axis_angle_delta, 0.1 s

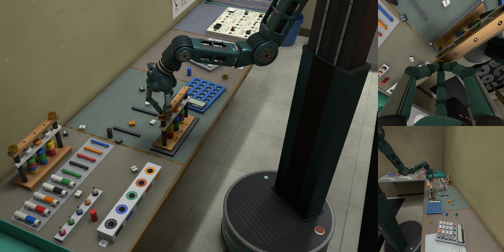R 518 -153 191, -1 0 -100, -84 55 1, 10, tips 0 -13 153, 11 6 153, -12 7 153. Base. Camera 998 833 1008, -39 -67 -63, -86 51 0

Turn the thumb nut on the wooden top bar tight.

position: 0.0 0.0 -0.6; rotation: 0.00 0.00 -1.00 6.5; thumb: 0.0 0.0 0.0; index: 0.0 0.0 0.0; middle: -0.1 0.0 0.1
base: 0.0 0.0 0.0
